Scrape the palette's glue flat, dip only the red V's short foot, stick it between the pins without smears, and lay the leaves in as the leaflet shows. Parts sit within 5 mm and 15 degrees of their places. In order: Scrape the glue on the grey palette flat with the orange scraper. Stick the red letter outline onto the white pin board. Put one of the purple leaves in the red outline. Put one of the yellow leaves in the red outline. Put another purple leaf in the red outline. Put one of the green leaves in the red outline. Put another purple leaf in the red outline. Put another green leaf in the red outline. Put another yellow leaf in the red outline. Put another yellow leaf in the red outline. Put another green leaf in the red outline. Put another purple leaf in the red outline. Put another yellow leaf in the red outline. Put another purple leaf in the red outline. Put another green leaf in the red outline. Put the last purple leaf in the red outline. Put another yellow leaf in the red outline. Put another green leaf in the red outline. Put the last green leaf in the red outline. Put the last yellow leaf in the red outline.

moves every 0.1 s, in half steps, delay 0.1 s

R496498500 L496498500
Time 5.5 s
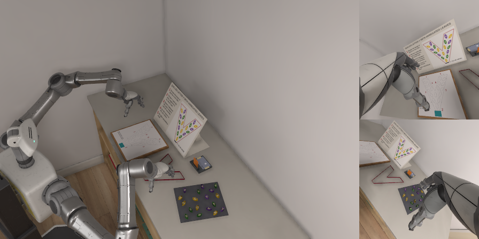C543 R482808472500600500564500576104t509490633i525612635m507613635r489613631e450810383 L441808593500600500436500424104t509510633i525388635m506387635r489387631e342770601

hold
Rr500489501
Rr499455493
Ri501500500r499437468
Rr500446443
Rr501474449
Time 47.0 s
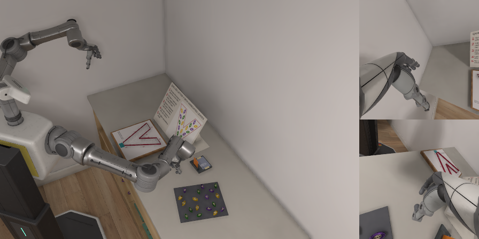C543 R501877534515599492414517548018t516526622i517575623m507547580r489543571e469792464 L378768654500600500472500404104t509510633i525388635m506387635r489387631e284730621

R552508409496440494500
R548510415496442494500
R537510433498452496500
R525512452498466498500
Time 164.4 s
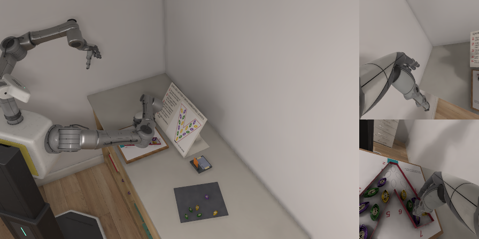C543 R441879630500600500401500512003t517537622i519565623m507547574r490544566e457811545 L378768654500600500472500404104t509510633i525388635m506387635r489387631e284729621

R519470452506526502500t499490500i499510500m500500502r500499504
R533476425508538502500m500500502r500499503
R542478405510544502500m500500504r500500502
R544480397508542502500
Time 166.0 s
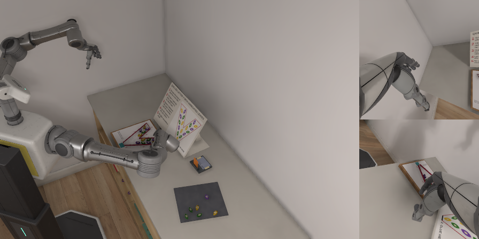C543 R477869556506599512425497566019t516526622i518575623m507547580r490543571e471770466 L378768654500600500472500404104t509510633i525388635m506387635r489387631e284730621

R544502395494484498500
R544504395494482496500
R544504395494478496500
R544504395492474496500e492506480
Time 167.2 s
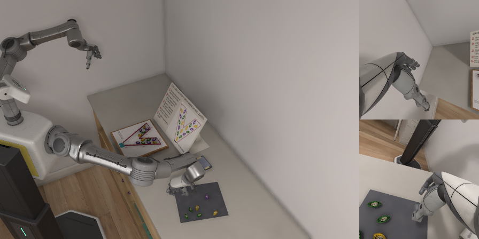C543 R507875492513599507401513502019t516526622i518575623m507547580r490543571e467771455 L378768654500600500472500404104t509510633i525388635m506387635r489387631e284729622

R534522407490440488500
R527522428492450488500
R517522452494464490500
R506514474496482494500
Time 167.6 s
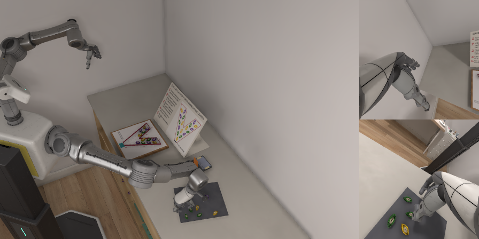C543 R515880476517598509409519464019t516526622i518575623m507547580r490543571e466773453 L378768654500600500472500404104t509510633i525388635m506387635r489387631e284730622

R500504490498494498500
hold
R496498498
R496500498t501502500i500499500
R496516498500498498500t501505500i500495500
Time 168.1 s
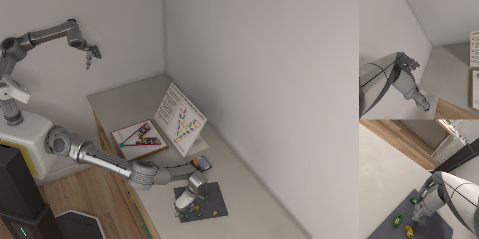C543 R516881474518598509411520459019t516526622i518575623m507547580r490543571e466774453 L378768654500600500472500404104t509510633i525388635m506387635r489387631e284730622

R496530496500496498500t501505500
R496532498500496498500t501505500i500495500
R496524498500496498500t501505500i501495500
Rt501505500i501495500
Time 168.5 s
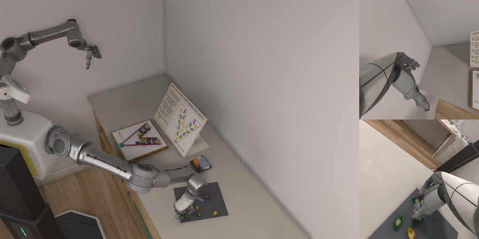C543 R515887474519598509412521457010t517532622i518570623m507547580r490543571e466780452 L378768654500600500472500404104t509510633i525388635m506387635r489387631e284730622

Rt501505500i501495500
R498498500t501505500i500496500
Rt501505500i500495500
R498498498t500501500i499500500
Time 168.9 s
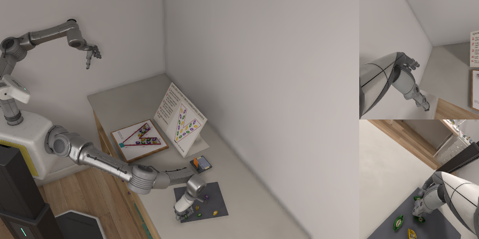C543 R515888474519598509413521456002t518538622i519565624m507547580r490543571e466780452 L378768654500600500472500404104t509510633i525388635m506387635r489387631e284730622

Rt500502499i500497499m500500499r500500499
Rm500500497r500500497
R498496498t500504499i501496499m500500496
R498492498r500500497
R496486498m500500497r500501497
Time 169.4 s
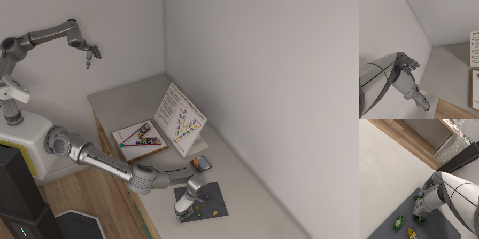C543 R516888473519598509413521456001t518538622i519564624m507547576r490544568e466780452 L378768654500600500472500404104t509510633i525388635m506387635r489387631e284730622

R496478500t500503499
R496468502500502500500
R490458514500506500500
R479452530498514500500e508456514
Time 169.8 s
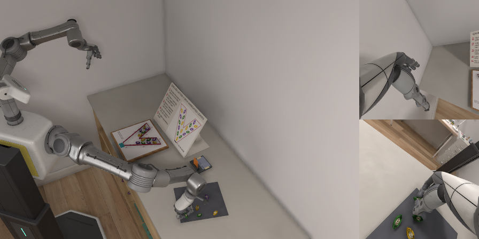C543 R515883474520598509412521457001t518538622i519564624m507547574r490545566e466774452 L378768654500600500472500404104t509510633i525388635m506387635r489387631e284730622

R465456557496524502500e510456524
R453462579496532502500
R446472593496536502500
R444478595496536502500
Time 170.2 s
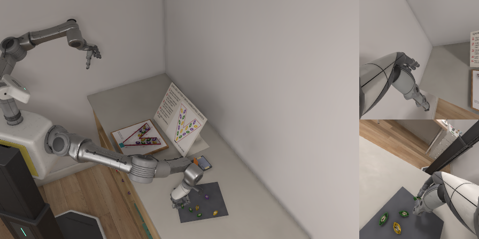C543 R508875487521598502406520473001t518538622i519564624m507547574r490545566e468765457 L378768654500600500472500404104t509510633i525388635m506387635r489387631e284730622

R444484597496534504500
R444488597496532504500
R444490599498532504500
R444492599500530504500e512534522
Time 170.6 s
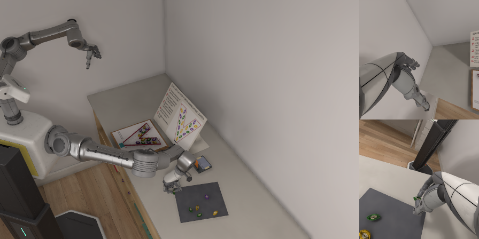C543 R496873507519598493402518496001t518538622i519564624m507547574r490545566e470766462 L378768654500600500472500404104t509510633i525388635m506387635r489387631e284729622

R444494599500528504500e512538524
R446494599500526504500
R446496599500524504500
R446498599500524506500
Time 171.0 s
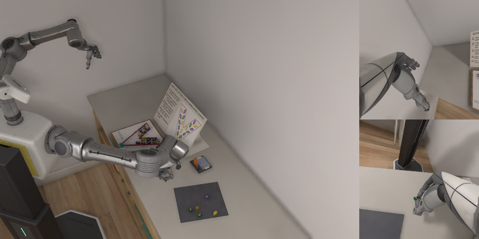C543 R485872527514598488402516515001t518538622i519564624m507547574r490545566e472774467 L378768654500600500472500404104t509510633i525388635m506387635r489387631e284730622

R446498601502522504500
R446498601502518504500
R444500599504516504500
R446500599504514504500
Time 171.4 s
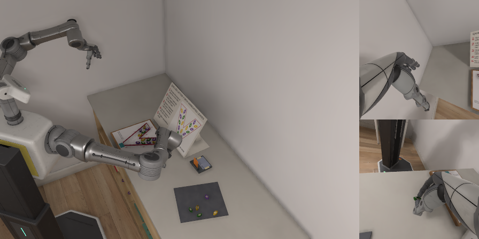C543 R473872548509599486405513529001t518538622i519564624m507547574r490545566e473787475 L378768654500600500472500404104t509510633i525388635m506387635r489387631e284730622

R448500597504512504500
R448500599504512504500
R448500599504510504500
R448502597506506502500
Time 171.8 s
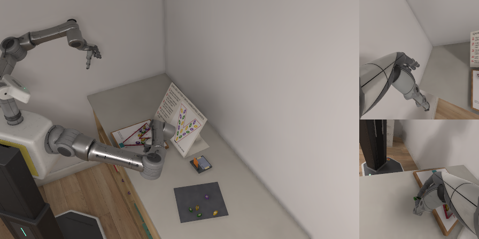C543 R462873568505599486408510537001t518538622i519564624m507547574r490545566e473799488 L378768654500600500472500404104t509510633i525388635m506387635r489387631e284730621

R448502597506502502500
R448502597506500502500
R448502597508496502500
R450502597508494502500
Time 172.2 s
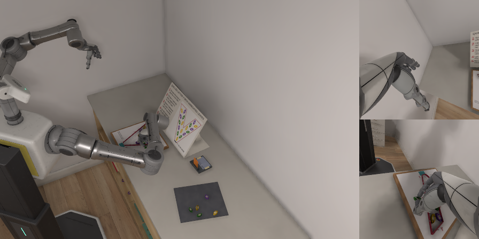C543 R452874589503599489408507539001t518538622i519564624m507547574r490545566e470810504 L378768654500600500472500404104t509510633i525388635m506387635r489387631e284729621

R450502599508490502500
R452504597510486502500
R452506593510480502500
R456508587510476502500
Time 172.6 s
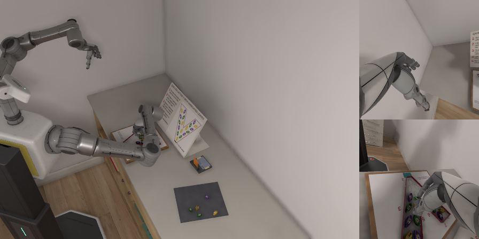C543 R441875610501600494405503531001t518538622i519564624m507547574r490545566e463816524 L378768654500600500472500404104t509510633i525388635m506387635r489387631e284729621

R467508565508478502500
R479508542508482502500
R490506518
hold
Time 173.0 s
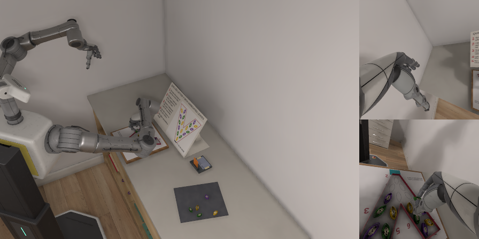C543 R435877623499600499401499517001t518538622i519564624m507547574r490545566e458818536 L378768654500600500472500404104t509510633i525388635m506387635r489387631e284729621

hold
hold
R500502496500498498500
R500510496
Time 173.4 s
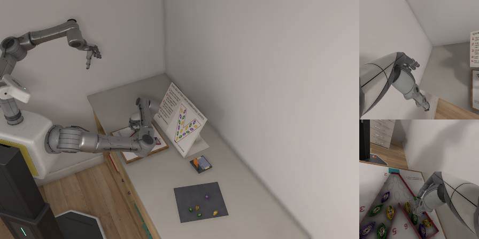C543 R435877623499600500401499517001t518538622i519564624m507547574r490545566e458818536 L378767654500600500472500404104t509510633i525388635m506387635r489387631e284729621

R500516496502498498500
R498518496
R498514498
R498508498
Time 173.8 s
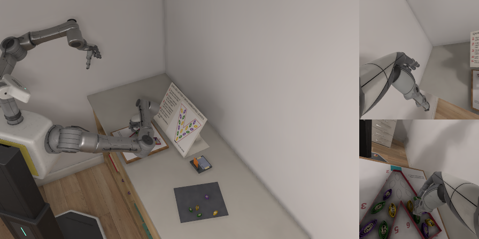C543 R436881622500600500401500515001t518538622i519564624m507547574r490545566e457820536 L378768654500600500472500404104t509510633i525388635m506387635r489387631e284729621

hold
R498500498
hold
hold
R496496498t500502500
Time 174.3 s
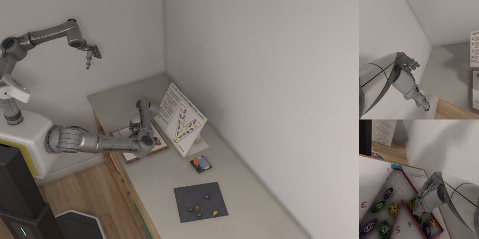C543 R436882622500600500401500515001t518538622i519564624m507547574r490545566e457820536 L378768654500600500472500404104t509510633i525388635m506387635r489387631e284729621

R496494498t500501500i500499500
R498490500t500499500i500501500
R498486500
R498476498t500499500i500502500
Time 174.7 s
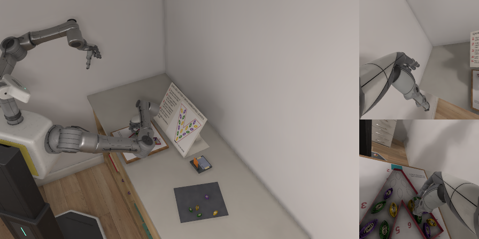C543 R436881622500600500401500515001t518538623i519564624m507547574r490545566e457820536 L378768654500600500472500404104t509510633i525388635m506387635r489387631e284729621

R500470496t500498500i500502500m500500501r500500501e508482504
R512472482498508500500t499495500i499505500m500500503r500499503
R531480463498518500500t499491500i499508500m500500504r500499504
R549490439498530498500t498490500i498509500m499500504r500499504
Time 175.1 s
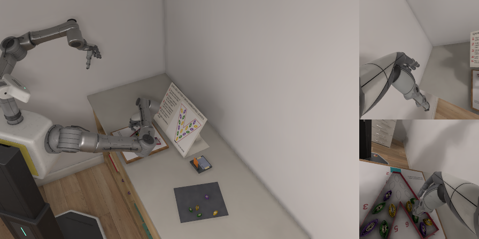C543 R438876620501600500402501519006t517535623i519568624m507547576r490544568e461816531 L378768654500600500472500404104t509510633i525388635m506387635r489387631e284729621

R563496425498538496500m499500503
R570500417498544496500
R572500417498544498500m500500501
R572500417496544498500r500500501
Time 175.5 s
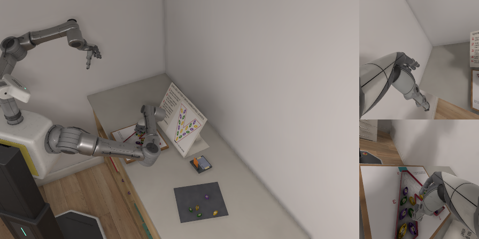C543 R452876605503600498411503546019t516526623i517576624m506547580r490543571e468813509 L378767654500600500472500404104t509510633i525388635m506387635r489387631e284729621

R571502419496544498500
R572502417496546498500
R572502417496546498500
R572502417496546496500
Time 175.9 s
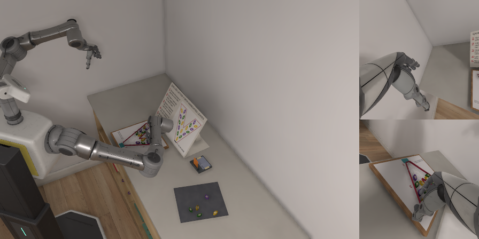C543 R468876588503600494431506572019t516526623i517576624m507547580r490543572e471806489 L378768654500600500472500404104t509510633i525388635m506387635r489387631e284729622

R570502417496546496500
R570502417496548498500e499452430
R572502417496548498500
R572502417496548498500
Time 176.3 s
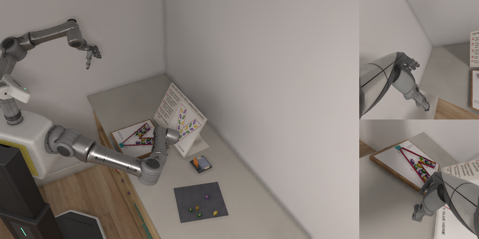C543 R483877571502600491459509591019t516526623i517576624m507547580r490543572e471796473 L378768654500600500472500404104t509510633i525388635m506387635r489387631e284730622

R572502417496548498500
R572502415496550498500
R572502415496550498500
R572500417494550498500
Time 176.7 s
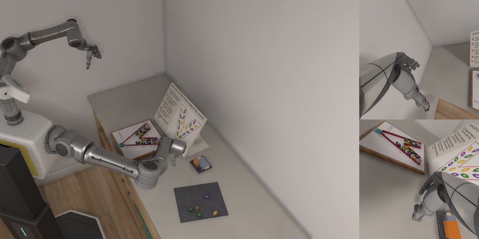C543 R499878554498599488494512599019t516526623i517576624m507547580r490543572e469787463 L378768654500600500472500404104t509510633i525388635m506387635r489387631e284730622

R572500417494550500500
R572500417496550500500
R572502415496550498500
R572502415494552498500
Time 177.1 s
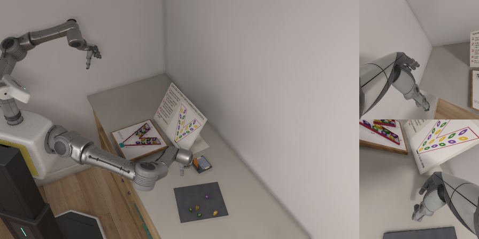C543 R515879538493599486530515594019t516526623i517576624m507547580r490543572e467782457 L378768654500600500472500404104t509510633i525388635m506387635r489387631e284730622

R572502415494552500500
R572500415496552500500
R570502415496552500500e500506498
R568504415494552500500
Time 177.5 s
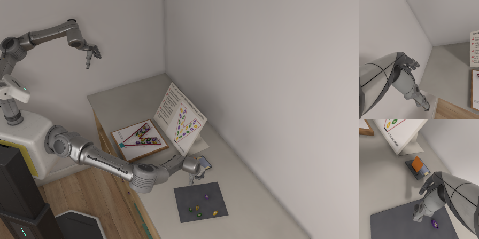C543 R531879520487598487562518576019t516526623i517576624m507547580r490543572e466781454 L378768654500600500472500404104t509510633i525388635m506387635r489387631e284730622

R563504421494550502500
R549506439496540500500
R533508459498528500500
R514506476498514500500
